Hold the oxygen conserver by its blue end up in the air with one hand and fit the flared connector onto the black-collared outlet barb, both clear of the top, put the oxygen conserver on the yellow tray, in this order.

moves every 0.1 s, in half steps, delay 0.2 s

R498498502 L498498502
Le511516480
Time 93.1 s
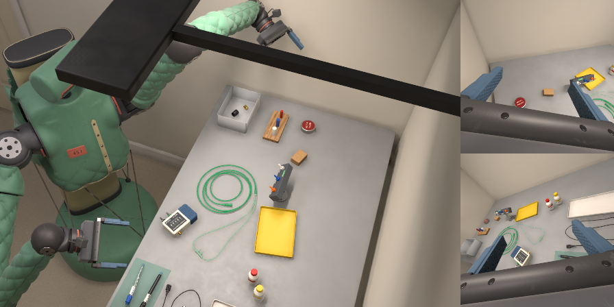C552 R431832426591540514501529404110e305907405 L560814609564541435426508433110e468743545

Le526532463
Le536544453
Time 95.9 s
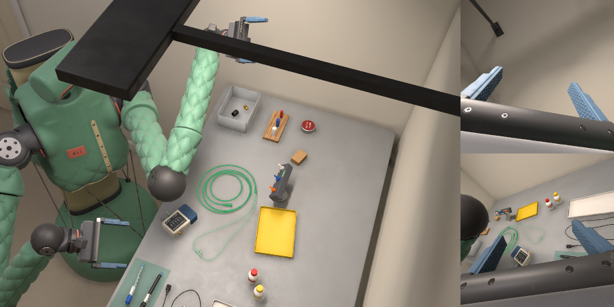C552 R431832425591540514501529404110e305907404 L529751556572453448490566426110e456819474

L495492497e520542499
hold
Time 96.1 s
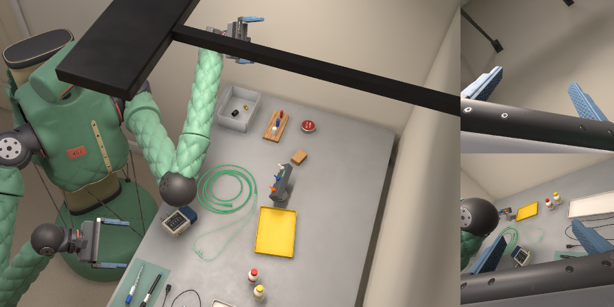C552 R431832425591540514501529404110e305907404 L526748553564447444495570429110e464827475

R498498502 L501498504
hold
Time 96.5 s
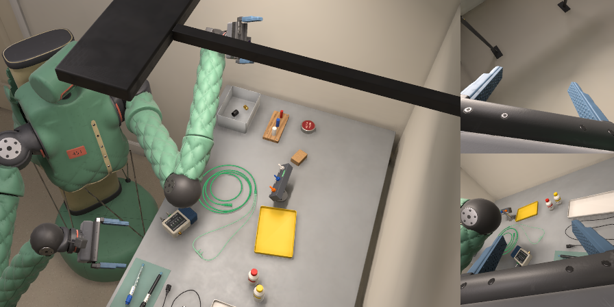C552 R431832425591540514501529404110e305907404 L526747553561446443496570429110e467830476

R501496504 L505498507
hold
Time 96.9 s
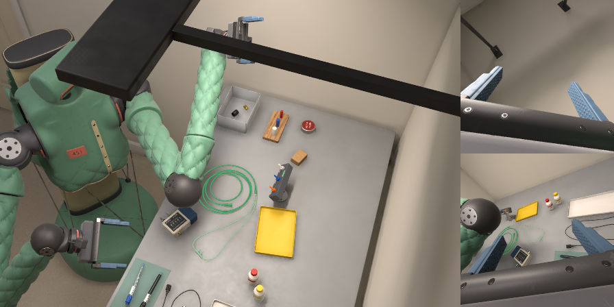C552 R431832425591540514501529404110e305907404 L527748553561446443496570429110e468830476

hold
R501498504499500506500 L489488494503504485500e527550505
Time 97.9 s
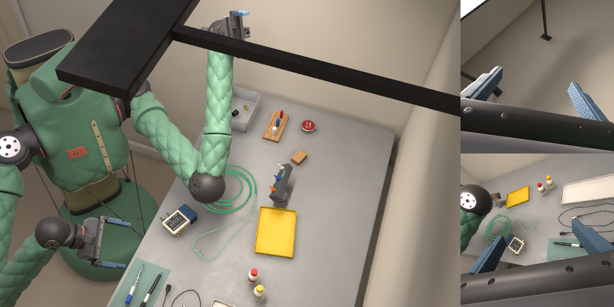C552 R431833426580559512496525403110e307896400 L516737545535444426516582446110e486838485

R499502504496498521500 L457480475535490494500e605534589
R497500507495500519500 L464492480530490499500e587530582
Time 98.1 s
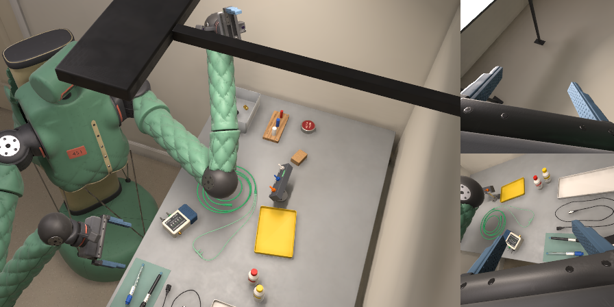C552 R431834426574566511494523403110e308891399 L512733542534450420523587456110e496841492

R497500505497500517500 L469500485524490500500e575526582
R498500502497498515500 L473504484523490502500e585530603
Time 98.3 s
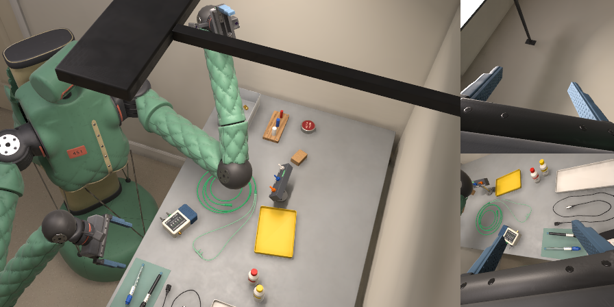C552 R431835426569572510493521402110e310887398 L508732539537461416526591468110e508842502

R498502502497498515500 L475508486523490504500e595530627
R496502503497500515500 L478514488523490504500e592524644
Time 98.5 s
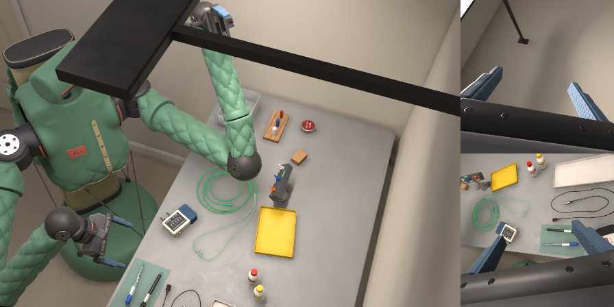C552 R430835426564576510492519402110e312884397 L505733537541468415526594477110e516843511

R496500503497500515500e499468494 L478516488521490506500e578512645
R496500503497500515500e490454492 L477522486522490508500e569502650
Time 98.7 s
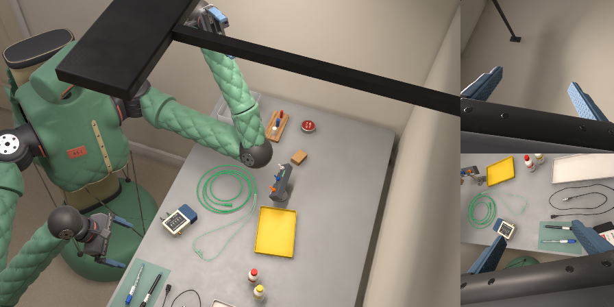C552 R430836426560579509492518402110e313881397 L503734535545476414525596487110e526844525

R494500503497500515500e488446492 L473524484524490508500e557486654
R494502503497498517500e491450493 L473530486526490508500e546478658
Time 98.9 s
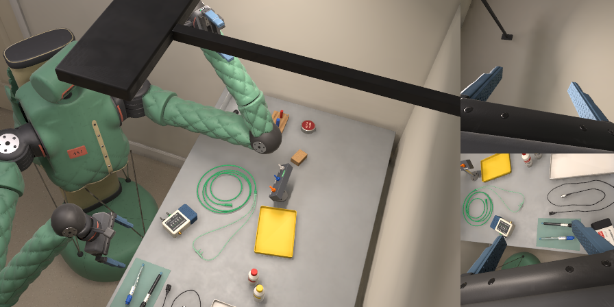C552 R430836427557582508491516402110e313878396 L501736534549482415524597493110e535844540

R494502503497498519500e493442495 L473538482528488511500e535464666
R494502501496500521500e493436495 L473546482529486513500e519448665
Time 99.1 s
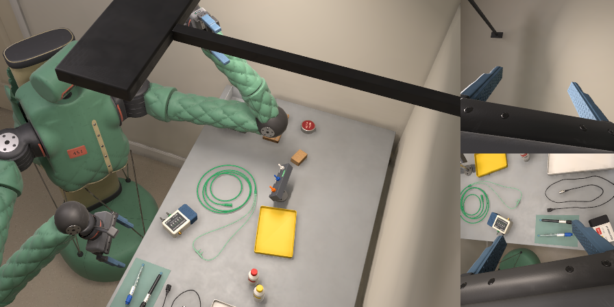C552 R430836427552585507490514402110e312872395 L499738533553491416521598502110e541841557

R494502503496500521500e495436497 L473554482531486515500e506444651
R494502503496498521460e500438498 L473556482531488517486e496442631
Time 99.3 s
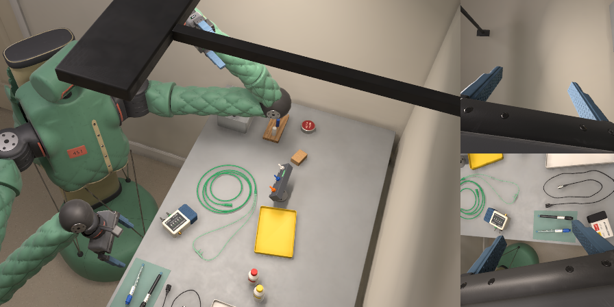C552 R430837427546588507490513401110e311865394 L497742531557501418517598513110e544836574

R494502501495498519460e502442500 L475558482529490517500e487442610
R494502501495498519460e504442501 L475560482527490518500e482444595
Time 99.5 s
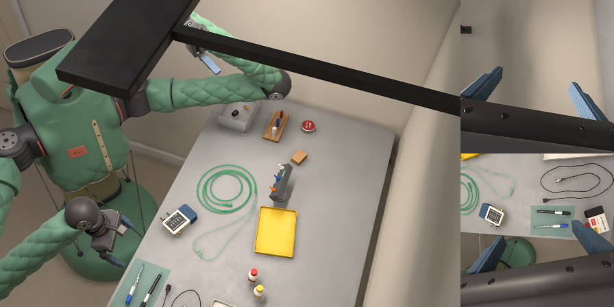C552 R430838428537593505489509401110e310858394 L493750528562516424509596527110e545829590

R496502503495498519460e507442503 L475568484527488518500e480446581
R497502505496498521474e509440505 L475574484528488520500e477448565
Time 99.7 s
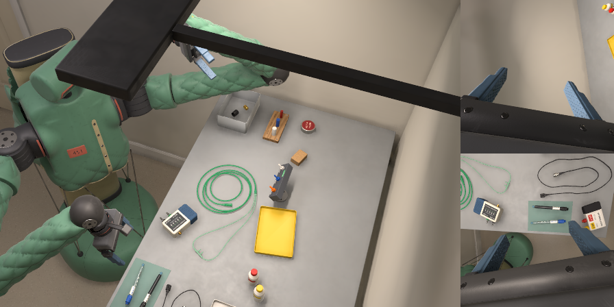C552 R429838427530595503489507401089e309851394 L491756526564527428502593537096e543822602

R495502505496498521500e511436506 L475580484530488521500e477450553
R495502505496498521500e514436508 L475586482530488523500e478454536
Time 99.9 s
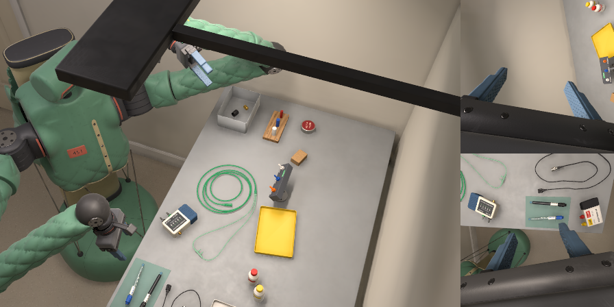C552 R429839428523597502490504401062e310844394 L489764524566538435494589546096e541815611

R495500505496498521500e516436509 L473590482530490523500e483462517
R494500503494498521500e518438511 L473594482529490525500e490476502
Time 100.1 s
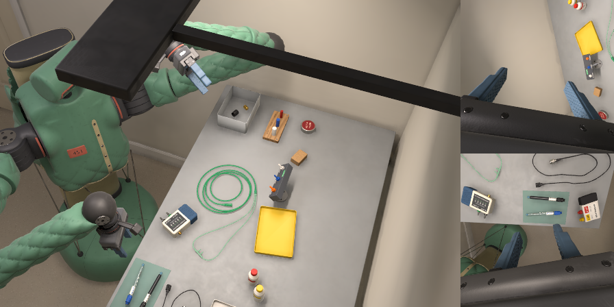C552 R429839428517599501490503401052e310837395 L488770523565547441487584552096e538809617

R494500503494498523500e519436515 L474600480527490526500e493480495
R494500503496500523500e521436517 L474602480525490528500e490478500
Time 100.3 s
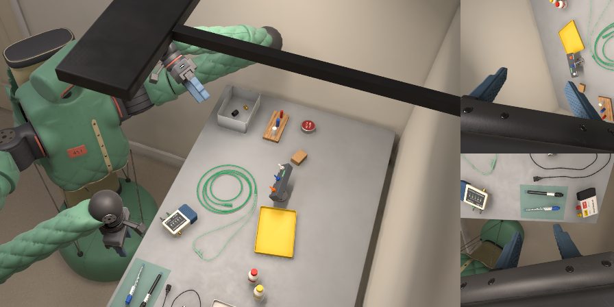C552 R429840429507600499491500400052e311830396 L484783521563561452476574562096e536805619

R502506510497500515500e515440518 L474606478526492530500e487474506
R514524520498500500500e506458513 L474606480523492528500e487474508
